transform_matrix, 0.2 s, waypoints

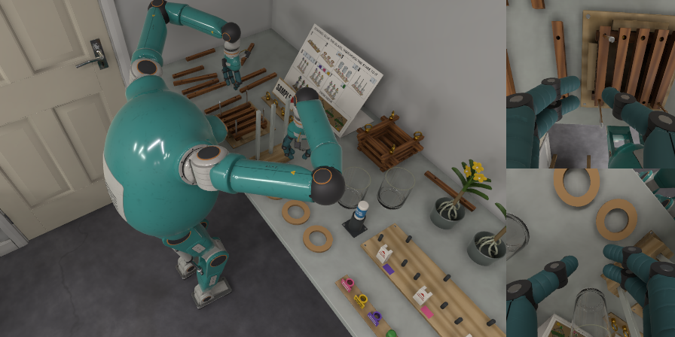R 351 -235 204, -1 -1 -100, -70 71 0, 25, tips 0 -22 146, 12 21 147, -12 20 146. L 384 249 154, 0 0 -100, 0 -100 0, 22, tips 0 20 145, 12 -19 146, -12 -19 146. Base. Camera -240 -866 1178, 34 53 -78, 84 -54 1
right matrix: -0.713 -0.701 -0.006 0.351 -0.701 0.713 -0.009 -0.235 0.011 -0.002 -1.000 0.204; gripper: 0.025; thumb: 0.000 -0.022 0.146; index: 0.012 0.021 0.147; middle: -0.012 0.020 0.146
left matrix: 1.000 -0.003 0.002 0.384 -0.003 -1.000 0.001 0.249 0.002 -0.001 -1.000 0.154; gripper: 0.022; thumb: 0.000 0.020 0.145; index: 0.012 -0.019 0.146; middle: -0.012 -0.019 0.146
base: 0.000 0.000 0.000

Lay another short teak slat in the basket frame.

right matrix: -0.718 -0.696 0.006 0.350 -0.696 0.718 -0.010 -0.234 0.003 -0.012 -1.000 0.204; thumb: 0.000 -0.021 0.146; middle: -0.012 0.021 0.146
left matrix: 1.000 0.003 -0.002 0.380 0.003 -1.000 0.023 0.299 -0.002 -0.024 -1.000 0.154; gripper: 0.023
base: 0.000 0.000 -0.001
